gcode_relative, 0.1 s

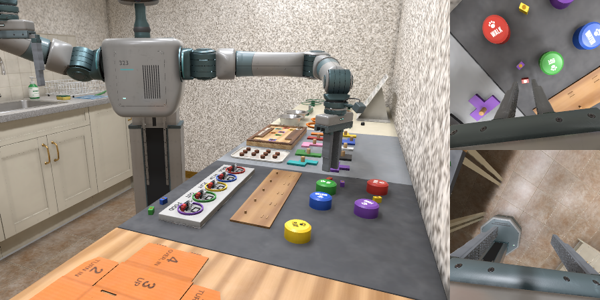R 441 -278 316, 0 0 -100, 0 -100 0, 128. L 431 649 54, 0 0 -100, 62 -79 0, 32. Base. Camera 1416 322 387, -96 0 -27, 0 100 0

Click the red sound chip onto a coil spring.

T2 G91 G1 X0.0 Y-0.1 Z-3.7
